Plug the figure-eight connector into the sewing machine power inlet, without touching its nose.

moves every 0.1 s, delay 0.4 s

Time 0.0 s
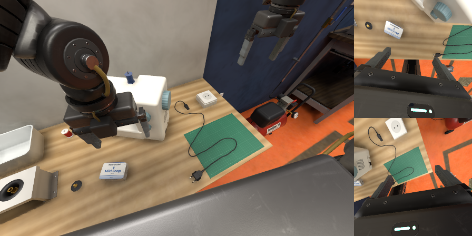C553 R566554353500600500597500525110e601474299 L466571290500600500597500525110e404498295

hold
R500497500 L500497500
R500491500e500491500 L500491500e500491500
R500482500e500482500 L500482500e500482500
R500475500e500475500 L500475499e500476500
R500471499e498474498 L500472499e500474498
R500472499e498475498 L500473500e500474498
R499475500e499476499 L500475500e500475499
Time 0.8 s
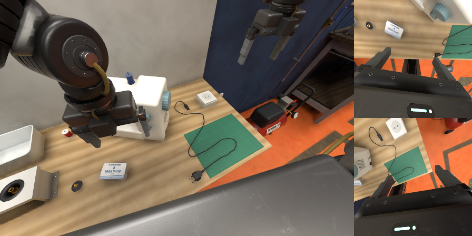C553 R566553353500600500597500525110e600474298 L466571290500600500597500526110e404498294

R500478500e500478501 L500478500e500478500
R500480500e501479501 L500480500e500479501
R500486500e503482503 L500486500e500483503
Le500492503
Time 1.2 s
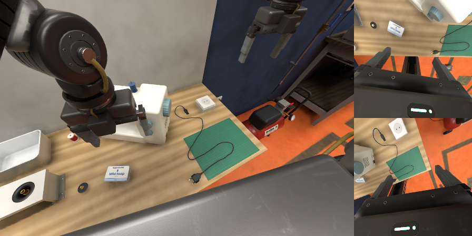C553 R566552353500600500597500525110e600474298 L466570290500600500597500526110e404497294

R500499500 L500499500
hold
hold
hold
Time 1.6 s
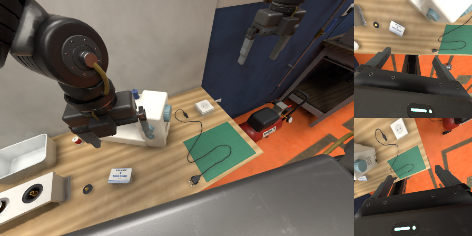C553 R566554353500600500597500525110e601474299 L466572290500600500597500526110e404498295

hold
B500500496
B500500487
B500500475
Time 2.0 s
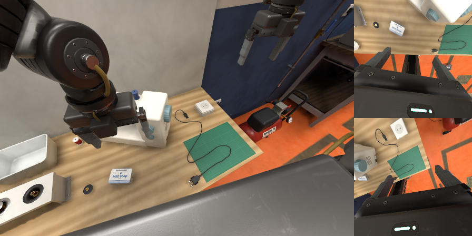C553 R566554353500600500597500525110e601474298 L466571290500600500597500525110e404498295

B500500464
R503500499 B500500454
B500500445
B500500437
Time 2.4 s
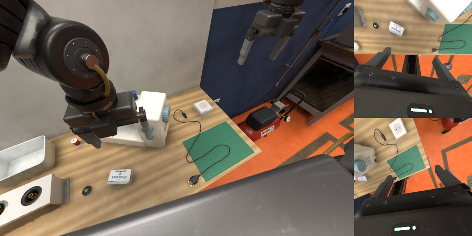C553 R566554353500600500597500525110e601474298 L466571290500600500597500526110e405498295

L501499500 B500500430
B500500424
R501500499 B500500419
B500500418
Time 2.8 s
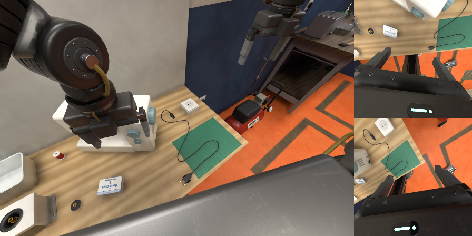C553 R567554353500600500597500525110e601474298 L466571290500600500597500526110e404498295

B500500416
B500500418
B500500418
B500500422
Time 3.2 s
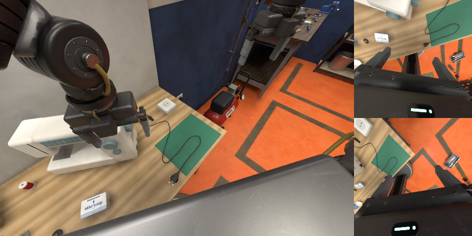C553 R567554353500600500597500525110e601474298 L466571290500600500597500525110e405498295

B500500428
B500500434
R499499500 B500500443
B500500452
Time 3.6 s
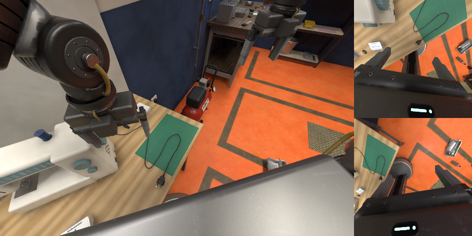C553 R567554353500600500597500525110e601474298 L466571290500600500597500526110e404498295

B500500463
R498500500 B500500473
R498500500 B500500484
R497500500 L498500499
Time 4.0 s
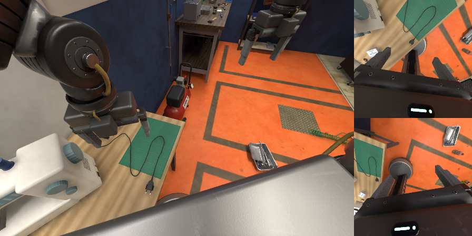C553 R567554353500600500597500525110e601474298 L466571290500600500597500526110e404498295

hold
hold
R500499500
hold
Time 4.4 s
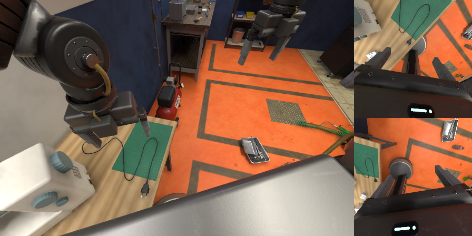C553 R566554353500600500597500525110e600474298 L466571290500600500597500525110e404498295

R501500500 L501500500
hold
hold
hold
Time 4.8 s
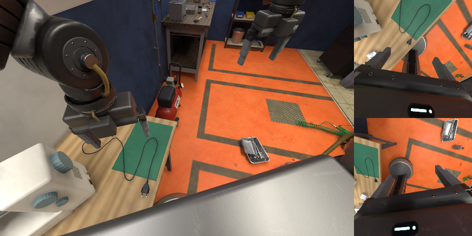C553 R566554353500600500597500525110e601474299 L466571290500600500597500525110e404498295

L494503502501495500500e494496495
L487506506501489500500e488493489
L478510510502481501500e482490484
L472513514502475501500e480489481
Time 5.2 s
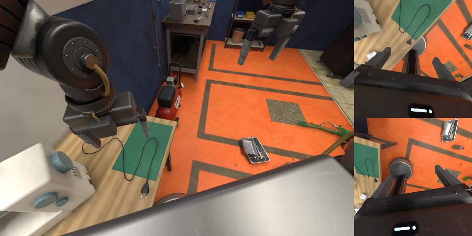C553 R566554353500600500597500525110e601474298 L466571290500600500597500526110e404498295

L466516516503469502500e480487478
L463517518503465502500e483485477
L463518518503464503500e486491483
L464518518503464503500e487501493
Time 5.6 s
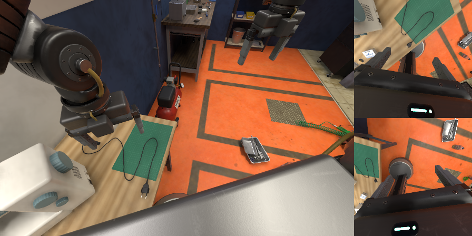C553 R566554353500600500597500525110e600474299 L459575294499600502588500547110e398495290

L466519517503464503500e488509500
L466519517502464504500e493505500
L467520516502464504500e496505501
L468519515501464504500e495510504
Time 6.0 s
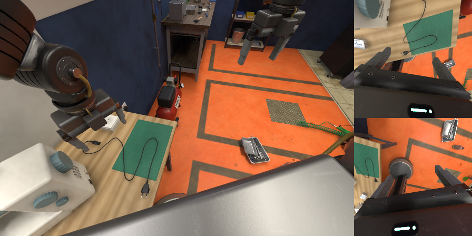C553 R566553353500600500597500525110e601474299 L444582301494600504556500583110e392492283

L470519515501463504500e493515507
L471519514500463504500
L472520514500464505500
L473520513499464504500e498513508
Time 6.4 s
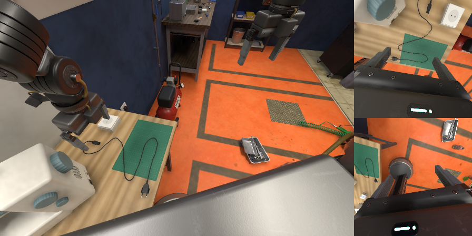C553 R566554353500600500597500525110e601474299 L431590307487599501509500600110e389495284

L475520513498464504500e501509507
L476519512498464504500e499512507
L477519511498464504500e495518508
L478519511498464503500e493521508
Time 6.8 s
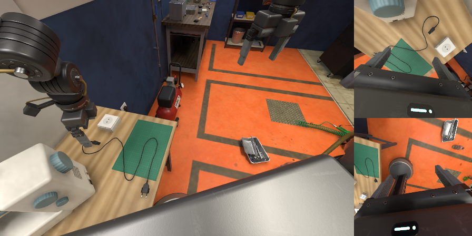C553 R566554353500600500597500525110e601474298 L420598313483598492459500591110e387502287

L478520511497464502500
L479521510497464502500
L481520509497464502500
L483520508497464501500
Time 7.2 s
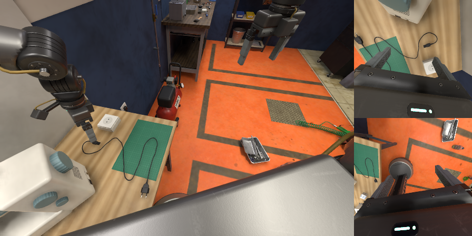C553 R566554353500600500597500525110e600474299 L411606318486597481421500561110e385508290

L484520507496464500500
L485520507496464500485
L486520507496464500500
L487520507497464499470
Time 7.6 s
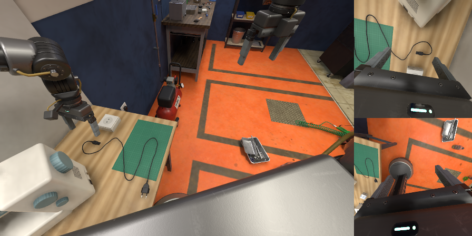C553 R566554353500600500597500525110e601474298 L403614322496596471401500515110e381518292

L488521505497464499500
L489520505497464498484
L490520504497464498500
L492520504497464497485
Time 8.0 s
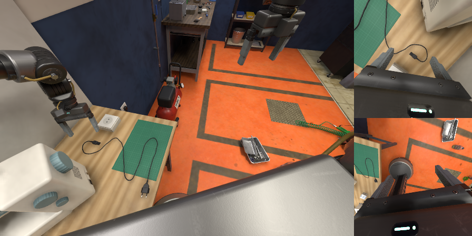C553 R566554353500600500597500525110e601474298 L397622324512594468406500465081e376529292

L493521503498464497500
L494521503498465497484e477523477
L495520503499470497500
L496520502500476497500
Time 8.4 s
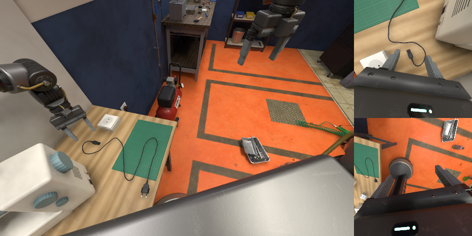C553 R566554353500600500597500525110e601474298 L393630326530592474435500424051e369539287

L497521501500486499500
L498520501
L500512501
hold
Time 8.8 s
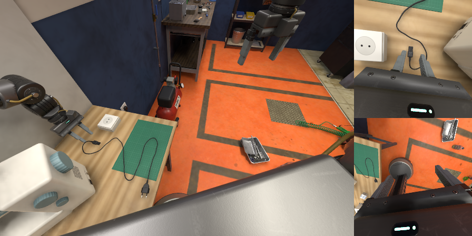C553 R566554353500600500597500525110e601474299 L391638328542590487471500404035e361548279

hold
hold
L500500500
hold
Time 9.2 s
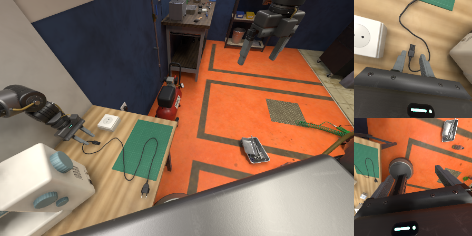C553 R566554353500600500597500525110e601474298 L391644327542590489476500403035e361552278

hold
L501505501
L501510502
L501515502
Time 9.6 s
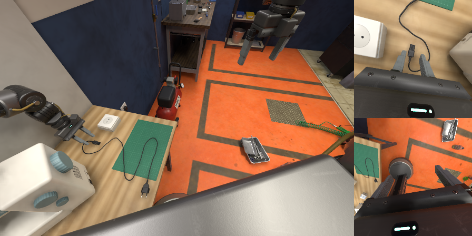C553 R566554353500600500597500525110e601474299 L391644328542590489476500403035e361552279

L501516502
L500514501
L500509500
hold
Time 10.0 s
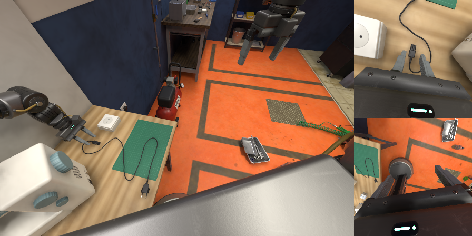C553 R566554353500600500597500525110e601474299 L391647328542590489476500403035e362554280

L500501500
L500500500
L500500500500500499464
hold
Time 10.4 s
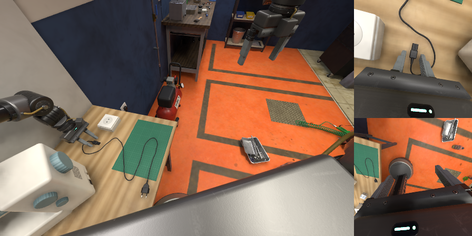C553 R566554353500600500597500525110e601474298 L391651328542590489476500403035e363557281

hold
hold
hold
hold
hold
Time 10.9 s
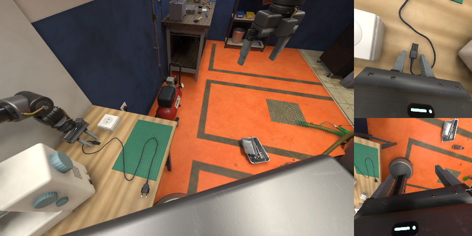C553 R566554353500600500597500525110e601474298 L391651328543590489476500403027e363557281

hold
L500494499501502501500
L501488498501505501500
L503483496500511501500
L505482494499518500500
L510481492500524500500
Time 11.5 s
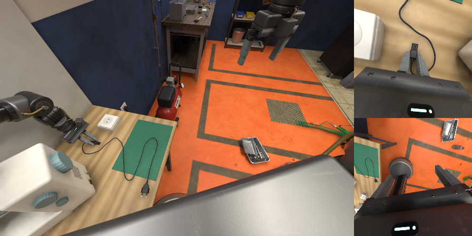C553 R566554353500600500597500525110e601474298 L391651328543590489475500403018e363557281

L513483488500527500500
L518486484499530500500
L520489481499530500500e516481516
L522492479499531500500
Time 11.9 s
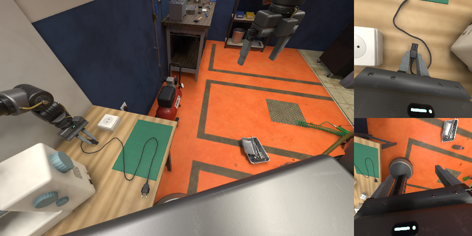C553 R566554353500600500597500525110e601474299 L393644326539590481455501411018e365551284

L523495477500531500500
L524498476500530500500
L524500476500530500500
L523503476499530500500
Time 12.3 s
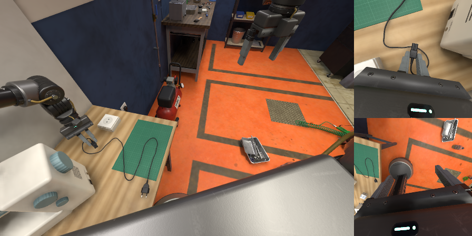C553 R566554353500600500597500525110e601474299 L400639319528590467423500436018e371543290

L521504477499530500500
L519506478500530500500
L517506479500530500500
L515507479500530500500e523498515
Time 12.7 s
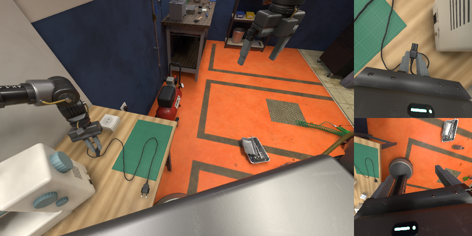C553 R566554353500600500597500525110e601474299 L410639310512590458404500473018e377540295

L512508481500530500500e524499515
L509508483500530500500e524501514
L506508484500530500500e524501513
L503508486500529500500e522503511
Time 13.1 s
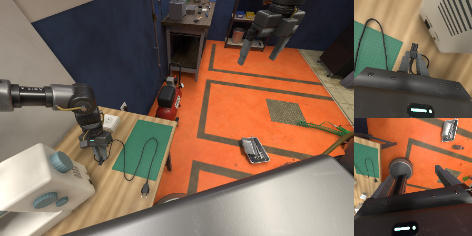C553 R566554353500600500597500525110e601474298 L417642301493590457401500515018e385540301

L500507488500528500500e521502510
L498505491499524500500e517502508
L497503493500519500500e512502505
L496504492500512500500
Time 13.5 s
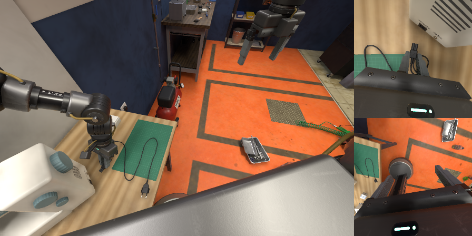C553 R566553353500600500597500525110e600474298 L419645295477590463415500553018e394540306

L494503492
L495502494500501500500
hold
hold
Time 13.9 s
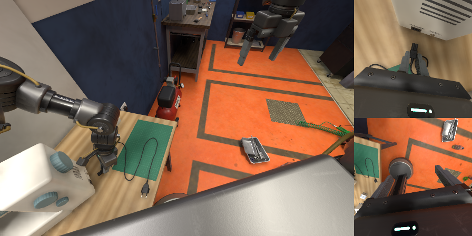C553 R566554353500600500597500525110e600474299 L418647292467590471433500574018e399541308

hold
hold
L499500496499501501500
L497500492499502501500
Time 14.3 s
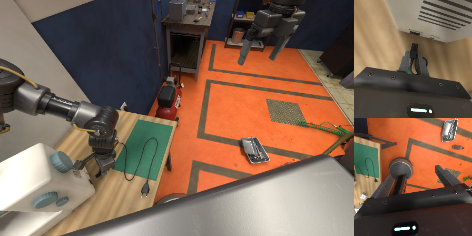C553 R566554353500600500597500525110e601474299 L417647290467590471433500575018e398542308

L496500490498502501500
L495499491499501501500
L495499492499501501500
L494500494
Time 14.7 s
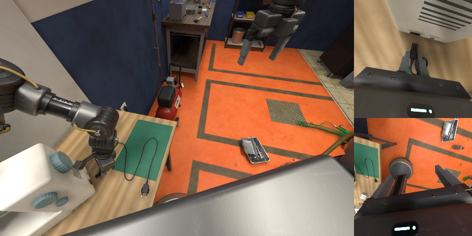C553 R566554353500600500597500525110e601474298 L417647289466589471434500575018e398542308

L495500496
L496500496
L497500497
L497500497
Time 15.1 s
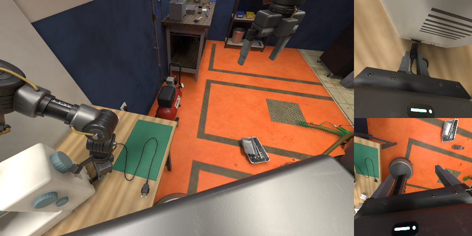C553 R566554353500600500597500525110e601474298 L415647286465589470436500576018e397542307

L496500497
L496500497
hold
hold
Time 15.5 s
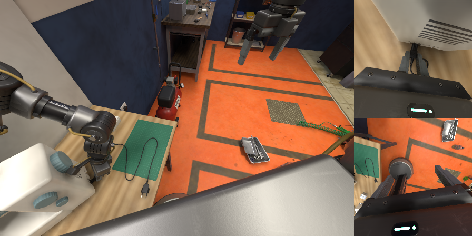C553 R566554353500600500597500525110e600474298 L413647285465589470436500576018e396543307

hold
L497500497
L495500496
L493500494
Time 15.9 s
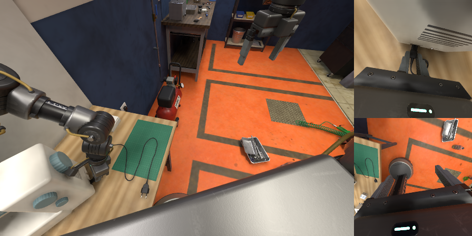C553 R566554353500600500597500525110e600474298 L413647284465589470435500576018e395542306

L492500493
L492500493
L492500493
L490500492
L489500491
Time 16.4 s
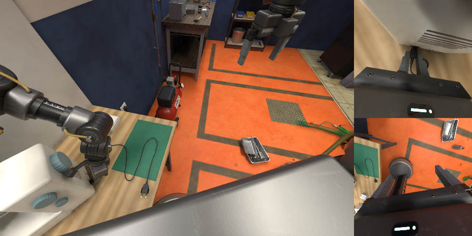C553 R566554353500600500597500525110e600474298 L412647283466589471436500576018e393542305

L488500489
L486500488
L485500487
L483500485
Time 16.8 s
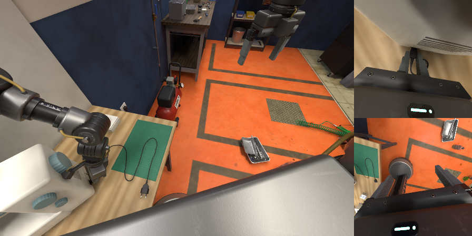C553 R566554353500600500597500525110e600474298 L411647282467590471435500576018e391542304

R495497496 L481499484
R495497495 L497500497500500500500 B500500500
hold
R497497496 L500500499500500500500
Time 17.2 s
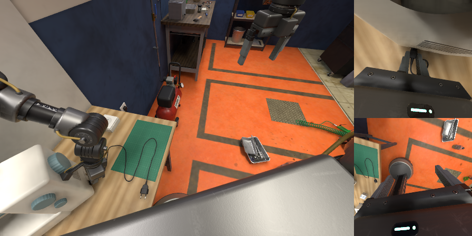C553 R566554353499600500597501525110e599474297 L410647282468591472435500576018e388542302

hold
R503501501 L500501499
hold
R500499498
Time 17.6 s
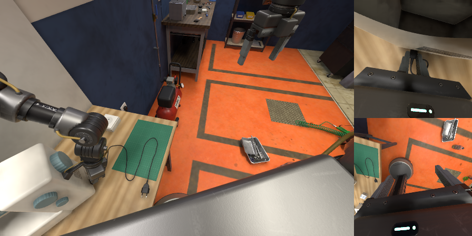C553 R566553353500600500597500526110e601474299 L411647283468591473435500576018e391542304

L502500501
R500500500 L505500503
L505500504
R499500501
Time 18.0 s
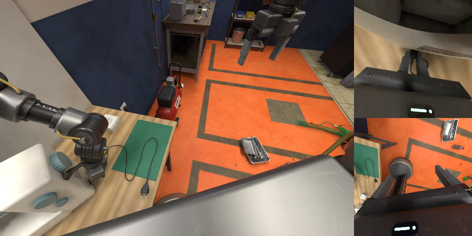C553 R566554353500600500597500525110e601474298 L411647282468590472435500576018e390542304

hold
R501501501
hold
L505500503
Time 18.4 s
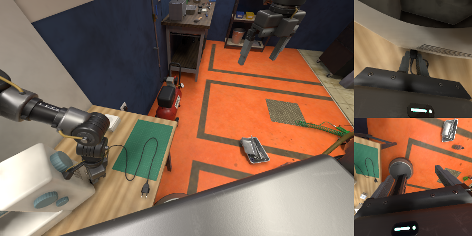C553 R566553353500600500597500525110e601474299 L411647283467590471435500576018e392542305

L503500502
L501500500
L500500499
L498500497
L496500496
L494500495
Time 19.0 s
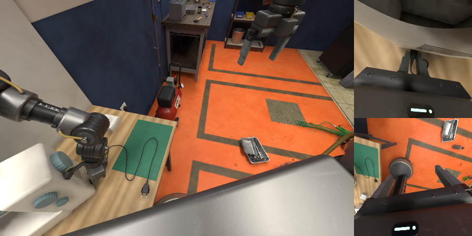C553 R566554353500600500597500525110e601474299 L411647282467590472435500576018e391542304

R499499499 L492500493
L491500491
R497498498 L489500490
L487500488
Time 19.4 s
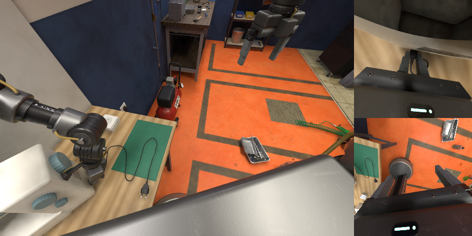C553 R566554353500600500597500525110e600474298 L410647282468591473435500576018e388542302

L485500486
L484500485
L482500483
R495497496 L480500482
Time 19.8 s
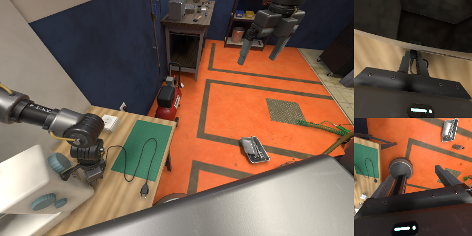C553 R566554353500600500597501525110e599474297 L410647281470592474435500576018e386542301

R495496495 L497500497500500500500 B500500500
R495496494
hold
hold
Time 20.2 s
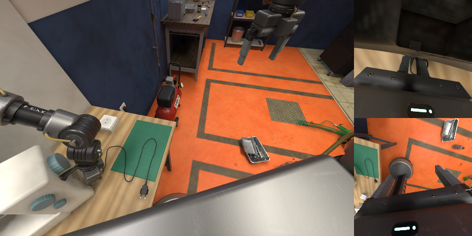C553 R566554353499600500597501525110e599474297 L409647280472593476435500576018e383541299

R503501501 L498501497
hold
L499500498
L502500501
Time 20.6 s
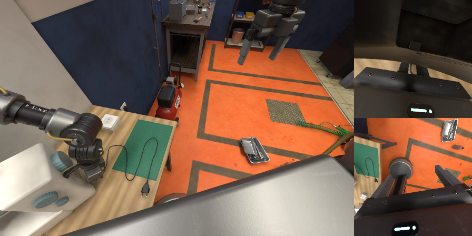C553 R566553353500600500597500525110e601474298 L410647282472593476435500576018e386542301

L503500502
R500500500
hold
hold
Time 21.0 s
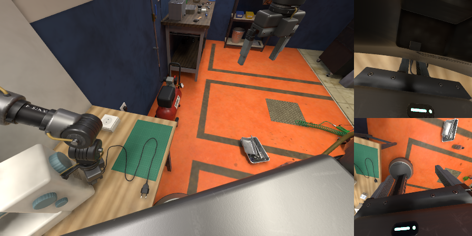C553 R566553353500600500597500525110e601474298 L410647282471593476435500576018e386542301

hold
R500500500 L502500501
L502500501501500499528
hold
L502500501
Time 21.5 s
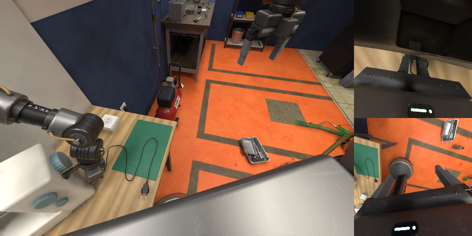C553 R566553353500600500597500525110e601474299 L410647282471592475435500576018e387542302

hold
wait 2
R500500500
hold
L500499500
